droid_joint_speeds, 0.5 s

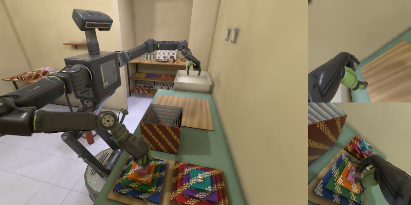R joints 87 88 -103 123 -127 48 -132, 424 -371 107, 3 0 -100, 100 1 3, 21, tips 15 29 124, 23 65 125, 6 65 126, -10 40 66, -21 39 59. L joints 116 55 -110 81 87 -60 29, 603 349 280, 1 0 -100, -100 -1 -1, 43, tips 15 -7 125, 15 -86 126, 6 -44 75, -10 -40 66, -21 -39 60. Torso joints 414. Base. Camera 574 -729 581, -22 85 -47, 97 25 0

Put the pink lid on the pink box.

[-0.03, -0.04, -0.01, -0.07, 0.00, -0.06, -0.03, 0.78, 0.000, 0.000, 0.000, 0.000, 0.000, 0.000, 0.000, 0.000, 0.000, 0.000, 0.000, 0.000, 0.000, 0.000, 0.000, 0.00, 0.00, 0.00, 0.00, 0.00, 0.00, 0.00, 0.56, 0.000, 0.000, 0.000, 0.000, 0.000, 0.000, 0.000, 0.000, 0.000, 0.000, 0.000, 0.000, 0.000, 0.000, 0.000, 0.000, 0.000, 0.000, 0.000]
